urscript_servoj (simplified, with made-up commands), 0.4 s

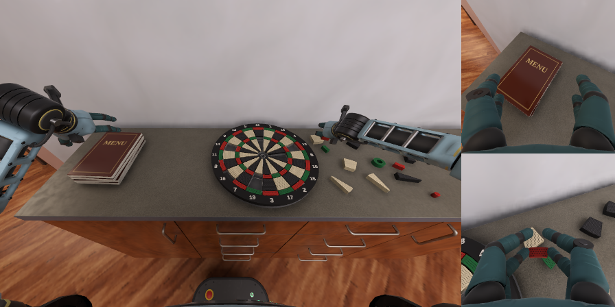R joints 102 60 -120 87 -132 45 -16, 661 -427 89, 70 -27 -66, -36 -93 0, 12, tips 19 -15 129, 19 14 129, -19 22 131, -19 -22 131. L joints 24 62 0 122 -140 99 -41, 510 434 218, 61 35 -71, 50 -87 0, 112, tips 19 66 131, 19 -66 131, -19 -66 131, -19 66 131. Torso joints 741. Base. Head 0 47. Camera 133 0 521, 68 0 -73, 0 -100 0
right: servoj([1.7873, 1.0395, -2.0966, 1.5158, -2.3123, 0.7791, -0.2761])
right: rq_move(227)
right: set_thumb([0.019, -0.015, 0.129])
right: set_index([0.019, 0.014, 0.129])
right: set_middle([-0.019, 0.022, 0.131])
right: set_ring([-0.019, -0.022, 0.131])
left: servoj([0.4270, 1.0889, -0.0072, 2.1275, -2.4498, 1.7248, -0.7138])
left: rq_move(0)
left: set_thumb([0.019, 0.066, 0.131])
left: set_index([0.019, -0.066, 0.131])
left: set_middle([-0.019, -0.066, 0.131])
left: set_ring([-0.019, 0.066, 0.131])
set_torso([0.741])
set_base([0.000, 0.000, 0.0000])
set_head([0.0003, 0.8211])

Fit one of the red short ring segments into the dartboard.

right: servoj([1.7539, 0.8743, -2.0455, 1.5676, -2.3370, 0.8317, -0.2100])
right: set_thumb([0.019, -0.015, 0.130])
right: set_index([0.019, 0.013, 0.129])
right: set_middle([-0.019, 0.013, 0.129])
right: set_ring([-0.019, -0.013, 0.129])
left: servoj([0.4268, 1.0895, -0.0055, 2.1280, -2.4484, 1.7251, -0.7143])
